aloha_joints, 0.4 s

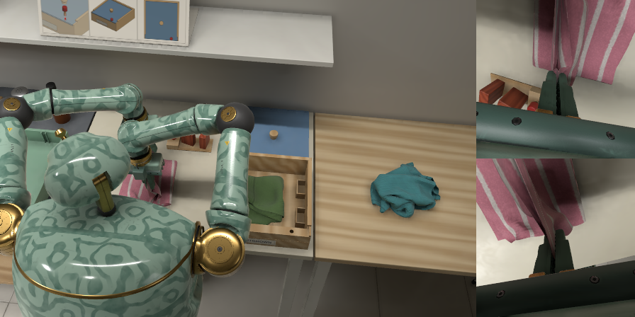R joints 128 4 -110 105 134 -86 118, 418 13 82, 0 -9 -100, 0 -100 9, 2. L joints 119 21 -107 90 132 -79 -94, 547 34 95, 0 -23 -97, 1 97 -23, 2. Torso joints 203. Base. Camera -398 -320 1213, 64 6 -77, 11 -99 2
[2.082, 0.373, -1.864, 1.578, 2.306, -1.378, -1.644, 0.02, 2.226, 0.077, -1.925, 1.841, 2.336, -1.506, 2.065, 0.02, 0.203, 0.000, 0.000, 0.000]

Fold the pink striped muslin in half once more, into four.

[1.983, 0.526, -1.853, 1.656, 2.187, -1.278, -1.735, 0.00, 2.192, -0.131, -1.979, 1.660, 2.402, -1.579, 2.090, 0.00, 0.203, 0.000, 0.000, 0.000]
